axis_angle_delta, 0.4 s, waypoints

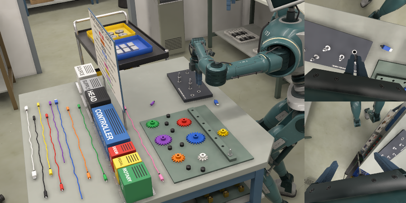R 355 -218 351, 0 0 -100, 0 100 0, 110. L 422 190 76, 0 0 -100, -65 76 0, 9. Base. Camera -62 1774 986, 37 -77 -52, -92 -38 -8

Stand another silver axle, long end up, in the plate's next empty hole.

right position: 0.0 0.0 0.0
left position: 0.2 -0.2 -1.2; rotation: -0.59 -0.79 -0.16 0.2; gripper: 0.0
